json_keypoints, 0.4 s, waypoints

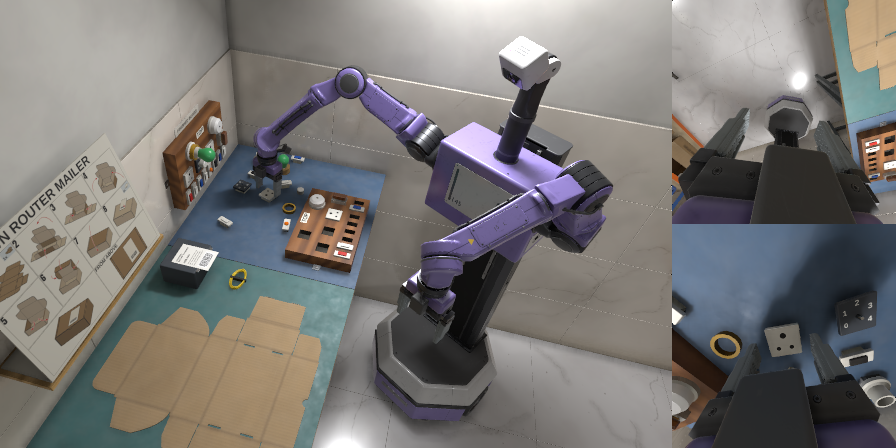R 370 -652 47, 0 0 -100, 21 -98 0, 72. L 554 141 273, 0 0 -100, 0 -100 0, 94. Base. Camera 1171 415 1162, -54 -48 -69, -72 69 7
{"right": {"points": [370.5, -652.2, 166.6, 360.7, -607.4, 46.6, 380.1, -697.1, 46.7]}, "left": {"points": [554.1, 140.8, 393.1, 554.0, 83.8, 273.1, 554.0, 197.8, 273.1]}, "base": [0.0, 0.0, 0.000]}

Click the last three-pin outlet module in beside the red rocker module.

{"right": {"points": [370.3, -652.3, 148.2, 360.8, -607.4, 28.2, 379.4, -697.2, 28.2]}, "left": {"points": [554.1, 140.9, 393.1, 554.1, 83.9, 273.0, 554.0, 197.9, 273.1]}, "base": [-0.3, 0.0, 0.000]}
